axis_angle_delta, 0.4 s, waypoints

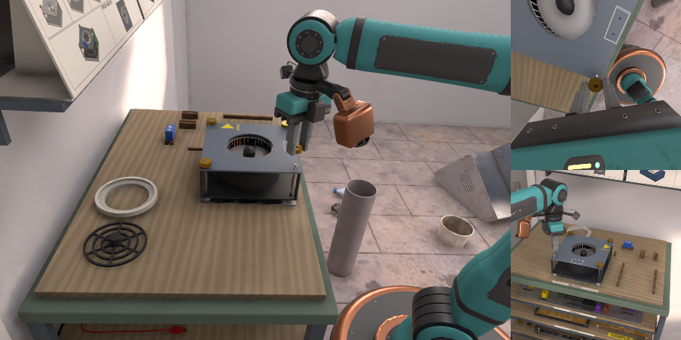R 469 -102 166, 0 0 -100, -75 -66 0, 25. Camera 528 585 560, 3 -83 -56, -99 -8 7

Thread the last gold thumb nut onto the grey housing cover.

position: -0.2 0.2 -0.8; gripper: 1.7
